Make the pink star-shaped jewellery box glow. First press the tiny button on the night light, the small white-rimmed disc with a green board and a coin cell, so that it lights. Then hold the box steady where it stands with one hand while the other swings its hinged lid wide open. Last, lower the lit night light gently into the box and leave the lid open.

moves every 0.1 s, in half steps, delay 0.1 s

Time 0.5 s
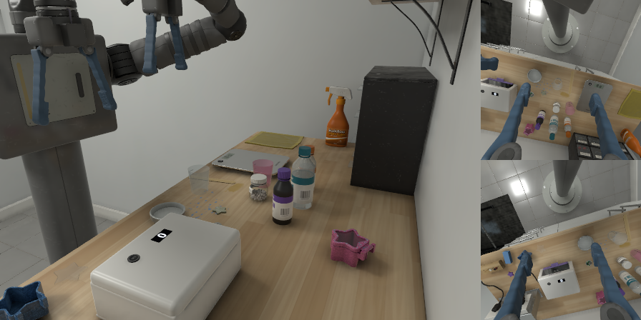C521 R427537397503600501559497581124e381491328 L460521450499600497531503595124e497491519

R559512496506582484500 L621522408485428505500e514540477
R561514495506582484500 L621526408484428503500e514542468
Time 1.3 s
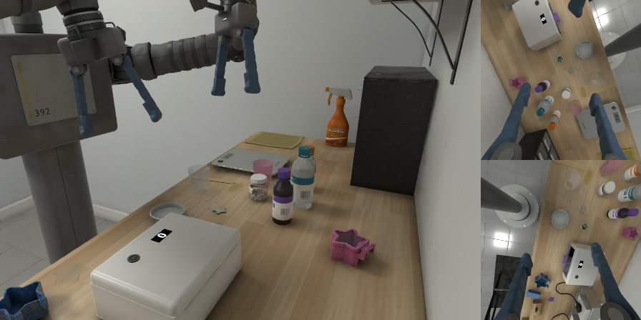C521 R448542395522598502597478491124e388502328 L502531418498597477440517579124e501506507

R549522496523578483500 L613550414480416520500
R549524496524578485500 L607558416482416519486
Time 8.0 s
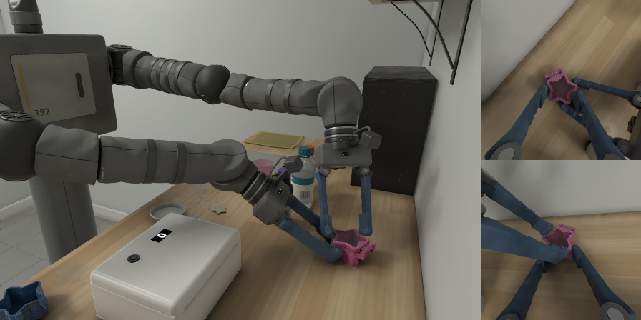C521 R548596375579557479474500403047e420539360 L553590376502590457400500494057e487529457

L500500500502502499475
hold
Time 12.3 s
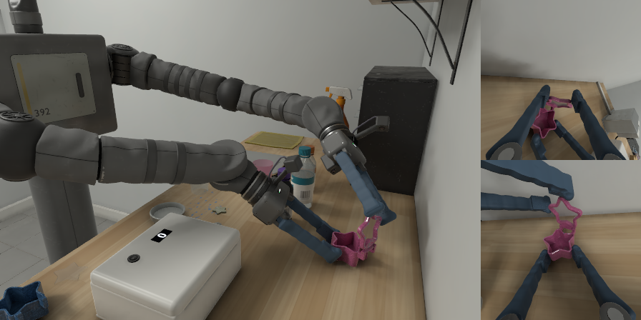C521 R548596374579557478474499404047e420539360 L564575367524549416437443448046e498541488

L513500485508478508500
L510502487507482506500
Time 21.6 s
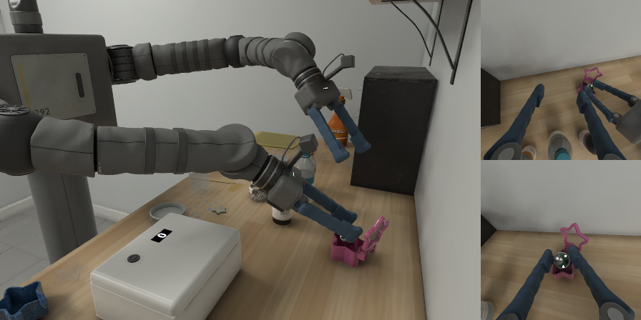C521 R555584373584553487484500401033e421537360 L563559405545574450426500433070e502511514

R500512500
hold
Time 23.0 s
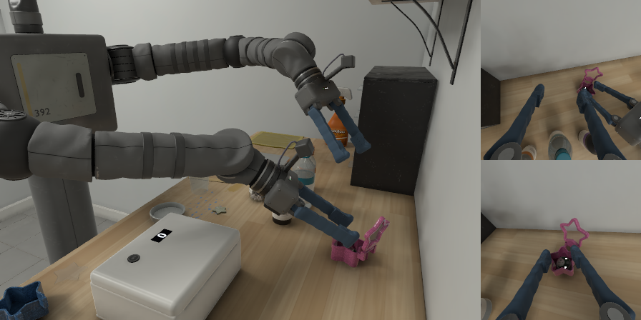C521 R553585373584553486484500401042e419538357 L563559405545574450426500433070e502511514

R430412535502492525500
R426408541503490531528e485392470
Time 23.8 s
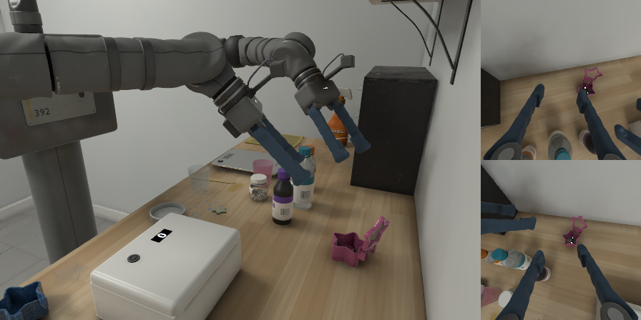C521 R531559384567574495493500400070e413510348 L563559405545574450426500433070e502511514

hold
R500500500
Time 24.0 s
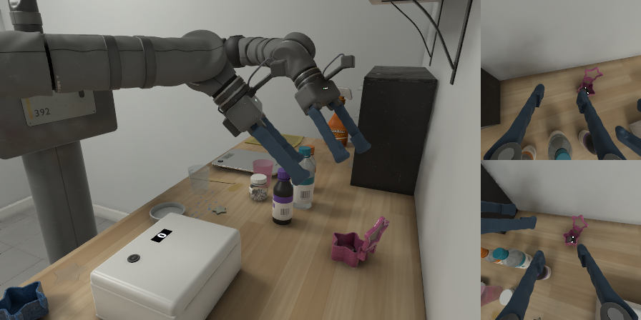C521 R530559384567574495493500400070e413510348 L563559405545574450426500433070e502511514

hold
hold
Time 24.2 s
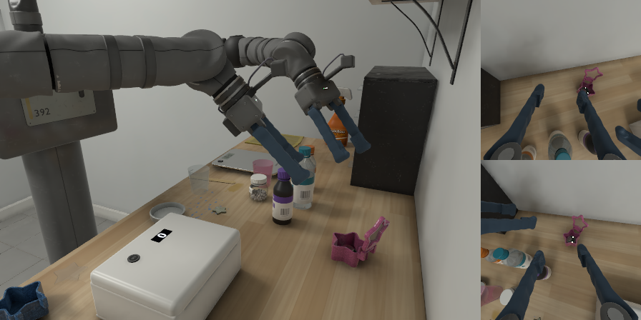C521 R531559384567574495493500400070e413510348 L563559405545574450426500433070e502511514

hold
hold
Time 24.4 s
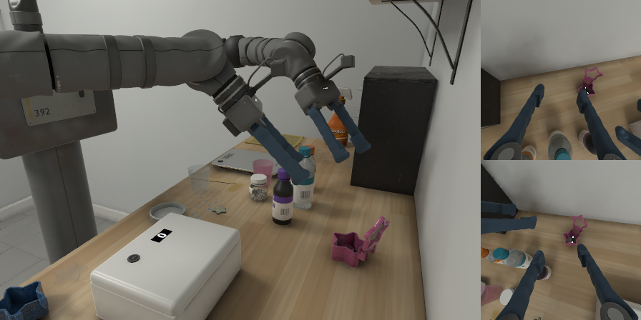C521 R530559384567574495493500400070e413510348 L563559405545574450426500433070e502511514

hold
hold
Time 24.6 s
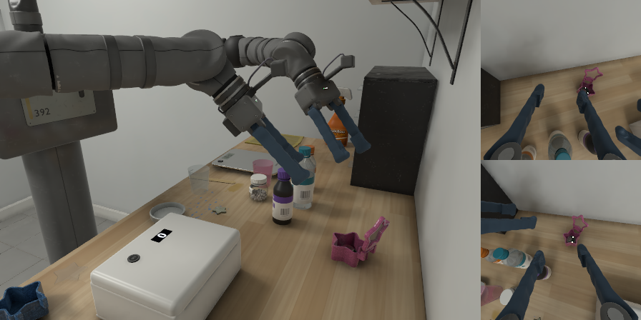C521 R530559384567574495493500400070e413510348 L563559405545574450426500433070e502511514

done
